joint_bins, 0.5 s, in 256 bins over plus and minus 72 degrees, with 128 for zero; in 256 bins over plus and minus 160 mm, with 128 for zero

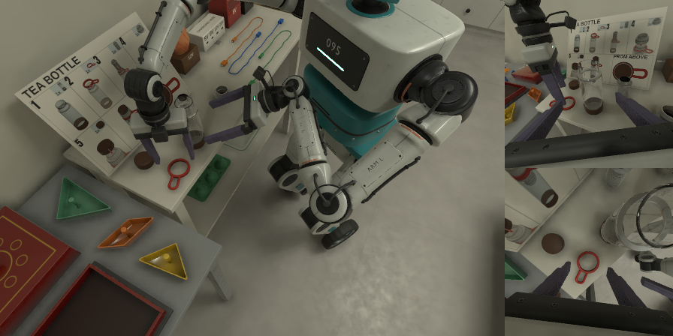R joints 110 10 -128 66 124 -71 153, 564 -101 67, -1 0 -100, -94 35 0, 88. L joints 55 7 -85 123 -2 -89 -111, 424 -133 110, 77 -45 -45, -50 -86 1, 128. Torso joints 294. Base. Camera 591 416 718, -26 -48 -84, -87 49 -1

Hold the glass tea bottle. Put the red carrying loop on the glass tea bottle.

127 128 128 128 128 129 128 175 128 126 127 125 126 129 128 255 128 128 128 128
